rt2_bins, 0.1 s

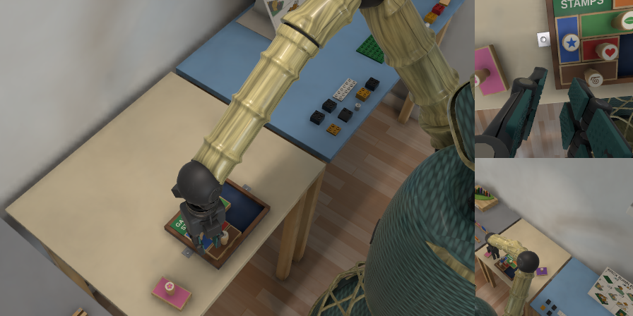R 536 210 125, 0 1 -100, -57 -82 -1, 27. Camera 246 648 1170, 25 -52 -81, -90 -44 0

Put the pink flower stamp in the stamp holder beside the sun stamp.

0 132 144 126 127 128 129 155
